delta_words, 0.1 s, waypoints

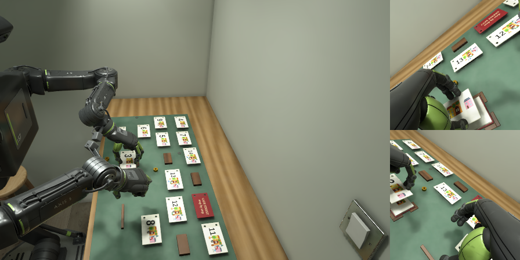R -166 638 640, -20 94 28, 81 0 59, 60, tips 15 9 124, 23 84 126, 6 84 125, -10 40 66, -21 39 60. L -211 674 830, 0 100 -1, -97 0 -22, 41, tips 14 -19 124, 24 -73 125, 6 -76 126, -10 -42 56, -22 -41 51. Base. Camera 1587, 3 53 84, 100 -6 0

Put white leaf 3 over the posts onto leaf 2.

R up 1 close 1t500500500i500500500m500500500r500500499l500500500 L left 1 down 3 close 15t502485497i499506499m500509498r500500500l500500500 B499500500
